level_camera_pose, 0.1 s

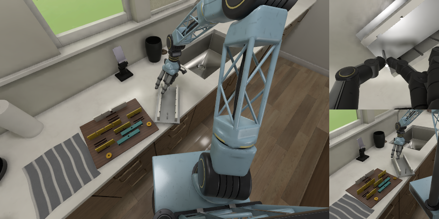R 37 673 673, -8 99 -7, -69 -11 -72, 0, tips 0 -9 174, 30 102 174, 0 14 178, -30 97 176. Camera 1676, 0 83 56, 100 0 0
R509668418492599493431489428000t500500500i500500500m500500500r500500500

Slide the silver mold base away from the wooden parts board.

R511668420492599493431489428000t500522488i500506496m500456473r500498500
